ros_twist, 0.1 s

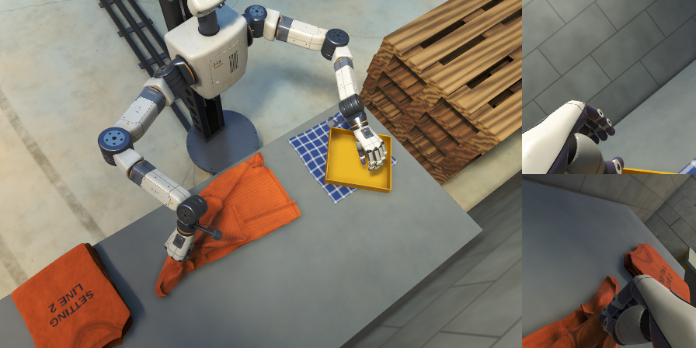R 568 -589 902, 1 -1 -100, 22 -98 1, 0, tips 14 45 123, 21 49 125, 1 50 127, -13 47 122, -27 49 110. L 794 96 951, 53 -20 -82, -77 29 -57, 32, tips 15 -23 124, 21 -71 125, 4 -71 125, -12 -71 122, -28 -73 109. Base. Camera 864 -555 2006, -28 29 -91, 70 71 2

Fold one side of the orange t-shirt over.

right_twist: {linear: {x: -0.089, y: -0.026, z: 0.103}, angular: {x: 0.03, y: 0.04, z: 0.14}}
right_gripper: {position: 0.000}
right_thumb: {thumb_x: 0.000, thumb_y: 0.000, thumb_z: 0.000}
right_index: {index_x: 0.000, index_y: 0.000, index_z: 0.000}
right_middle: {middle_x: 0.000, middle_y: 0.000, middle_z: 0.000}
right_ring: {ring_x: 0.000, ring_y: 0.000, ring_z: 0.000}
right_little: {little_x: 0.000, little_y: 0.000, little_z: 0.000}
left_twist: {linear: {x: 0.000, y: 0.000, z: 0.000}, angular: {x: 0.00, y: 0.00, z: 0.00}}
left_gripper: {position: 0.032}
left_thumb: {thumb_x: 0.000, thumb_y: 0.000, thumb_z: 0.000}
left_index: {index_x: 0.000, index_y: 0.000, index_z: 0.000}
left_middle: {middle_x: 0.000, middle_y: 0.000, middle_z: 0.000}
left_ring: {ring_x: 0.000, ring_y: 0.000, ring_z: 0.000}
left_little: {little_x: 0.000, little_y: 0.000, little_z: 0.000}
cmd_vel: {linear: {x: 0.000, y: 0.000}, angular: {z: 0.00}}
